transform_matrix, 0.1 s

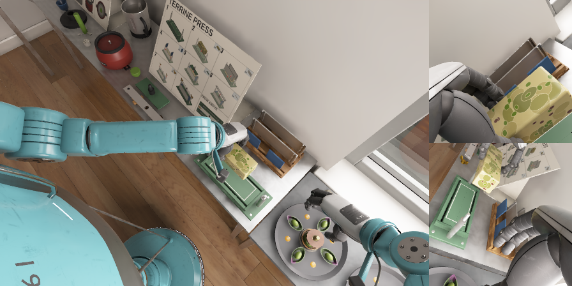R 481 -244 203, 0 0 -100, 35 94 0, 55, tips 15 12 124, 24 81 125, 6 82 125. L 462 28 181, -1 0 -100, -100 1 1, 44, tips 15 -17 124, 23 -76 126, 6 -76 125. Base. Camera 233 -136 788, 31 31 -90, 73 -68 2
right matrix: -0.936 0.353 -0.003 0.481 0.353 0.936 0.002 -0.244 0.003 0.001 -1.000 0.203; gripper: 0.055; thumb: 0.015 0.012 0.124; index: 0.024 0.081 0.125; middle: 0.006 0.082 0.125
left matrix: -0.005 -1.000 -0.005 0.462 -1.000 0.005 0.000 0.028 0.000 0.005 -1.000 0.181; gripper: 0.044; thumb: 0.015 -0.017 0.124; index: 0.023 -0.076 0.126; middle: 0.006 -0.076 0.125
base: 0.000 0.000 0.000

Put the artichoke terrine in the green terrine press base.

right matrix: -0.936 0.353 -0.003 0.481 0.353 0.936 0.002 -0.243 0.003 0.001 -1.000 0.203; thumb: 0.015 0.011 0.124; index: 0.023 0.082 0.125
left matrix: -0.007 -1.000 -0.004 0.458 -1.000 0.007 -0.004 0.001 0.004 0.004 -1.000 0.152; gripper: 0.029; thumb: 0.016 -0.034 0.121; index: 0.023 -0.066 0.124; middle: 0.006 -0.067 0.123
